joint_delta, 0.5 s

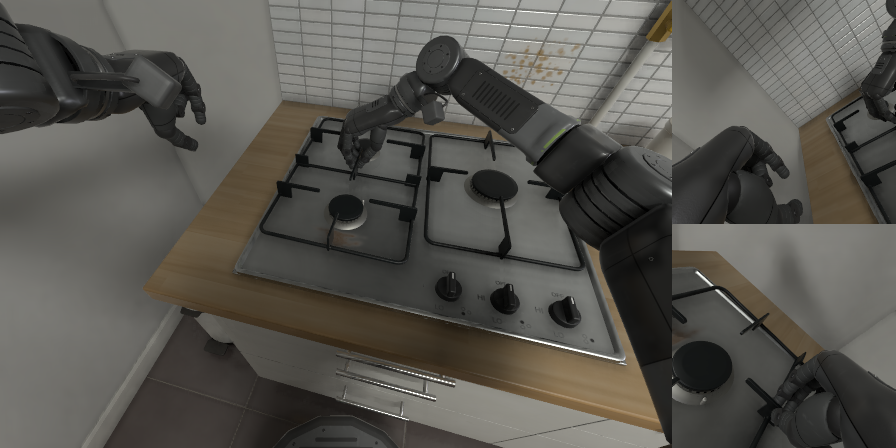R joints 88 21 -74 58 111 -71 -52, 601 -42 231, 0 11 -99, 11 99 11, 0, tips 16 43 123, 21 56 125, 4 54 124, -12 52 121, -28 53 110. L joints 111 61 -78 131 62 -78 64, 468 191 390, 35 -5 -94, -93 13 -35, 14, tips 15 -26 124, 15 -67 125, 7 -43 74, -10 -40 66, -22 -40 59. Torso joints 247. Base. Head 0 45. Camera 116 1 611, 65 0 -76, 0 -100 0

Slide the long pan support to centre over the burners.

R494498501496499499491500t501536478i498473485m501488493r501497499l500500500 L500500500501500500500501t500500500i499500500m500501499r500500500l500500500 B500500500
